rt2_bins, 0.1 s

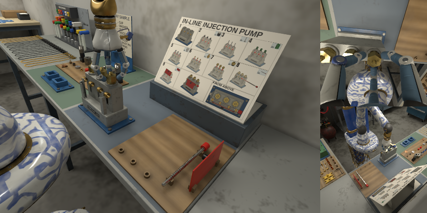R 411 44 991, 1 -1 -100, -43 -90 0, 41, tips 0 -29 146, 24 14 146, -24 14 146. Base. Camera 110 -453 1237, 63 56 -54, 69 -72 7

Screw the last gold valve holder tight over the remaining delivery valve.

0 128 128 128 127 128 167 180 128 128 128 128 128 128 127 128 128 128 128 128
